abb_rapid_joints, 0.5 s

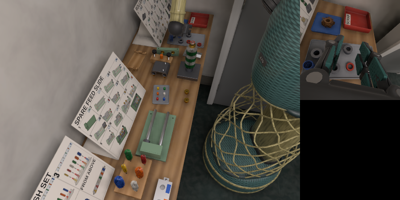R joints 131 44 1 130 -95 -83 5, 387 -542 110, -42 -69 -59, -86 52 1, 38. Torso joints 707. Base. Camera 694 617 1021, -2 -58 -82, -99 11 -5
MoveAbsJ [130.8,44.3,1.2,130.0,-94.6,-82.6,5.3], vmax, fine, tool0;
g_MoveTo 37.9;
Set_torso [707.1];
Set_base [0.0,0.0,0.0];

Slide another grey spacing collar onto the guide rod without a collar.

MoveAbsJ [125.5,44.4,-3.2,128.8,-99.2,-83.3,9.1], vmax, fine, tool0;
